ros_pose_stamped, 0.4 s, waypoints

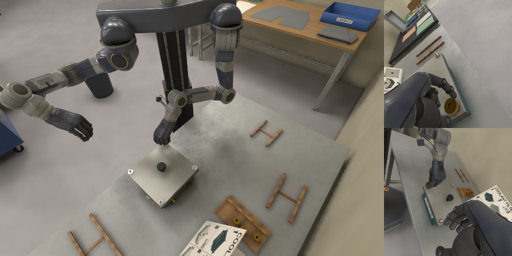R 267 -435 322, 0 -1 -100, 26 97 -1, 40, tips 15 19 124, 21 74 126, 4 74 125, -13 75 122, -28 76 109. L 241 -135 128, 0 0 -100, -60 80 0, 10, tips -1 -30 124, 30 -67 126, 7 -45 70, -10 -42 63, -22 -41 56. Base. Camera 855 -88 916, -64 10 -76, 22 97 -5
right_pose: {position: {x: 0.2668, y: -0.4355, z: 0.3216}, orientation: {x: -0.132, y: -0.991, z: 0.003, w: 0.000}}
right_gripper: {position: 0.0397}
right_thumb: {thumb_x: 0.0150, thumb_y: 0.0192, thumb_z: 0.1244}
right_index: {index_x: 0.0213, index_y: 0.0742, index_z: 0.1256}
right_middle: {middle_x: 0.0043, middle_y: 0.0736, middle_z: 0.1254}
right_ring: {ring_x: -0.0130, ring_y: 0.0747, ring_z: 0.1220}
right_little: {little_x: -0.0276, little_y: 0.0761, little_z: 0.1093}
left_pose: {position: {x: 0.2405, y: -0.1349, z: 0.1279}, orientation: {x: 0.314, y: -0.949, z: -0.001, w: 0.002}}
left_gripper: {position: 0.0103}
left_thumb: {thumb_x: -0.0008, thumb_y: -0.0305, thumb_z: 0.1241}
left_index: {index_x: 0.0301, index_y: -0.0667, index_z: 0.1256}
left_middle: {middle_x: 0.0067, middle_y: -0.0449, middle_z: 0.0700}
left_ring: {ring_x: -0.0097, ring_y: -0.0421, ring_z: 0.0625}
left_little: {little_x: -0.0217, little_y: -0.0411, little_z: 0.0559}
base: {forward: 0.0000, left: 0.0000, turn_left: 0.000}

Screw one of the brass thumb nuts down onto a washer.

right_pose: {position: {x: 0.2666, y: -0.4357, z: 0.3216}, orientation: {x: -0.132, y: -0.991, z: 0.003, w: 0.000}}
right_gripper: {position: 0.0398}
right_thumb: {thumb_x: 0.0152, thumb_y: 0.0190, thumb_z: 0.1244}
right_index: {index_x: 0.0213, index_y: 0.0737, index_z: 0.1256}
right_middle: {middle_x: 0.0043, middle_y: 0.0735, middle_z: 0.1253}
right_little: {little_x: -0.0280, little_y: 0.0766, little_z: 0.1093}
left_pose: {position: {x: 0.2402, y: -0.1353, z: 0.1281}, orientation: {x: 0.314, y: -0.950, z: 0.000, w: 0.002}}
left_gripper: {position: 0.0118}
left_thumb: {thumb_x: 0.0166, thumb_y: -0.0310, thumb_z: 0.1228}
left_index: {index_x: 0.0150, index_y: -0.0648, index_z: 0.1241}
left_middle: {middle_x: 0.0067, middle_y: -0.0450, middle_z: 0.0692}
left_ring: {ring_x: -0.0097, ring_y: -0.0421, ring_z: 0.0627}
left_little: {little_x: -0.0209, little_y: -0.0412, little_z: 0.0551}
base: {forward: -0.0001, left: -0.0001, turn_left: 0.000}
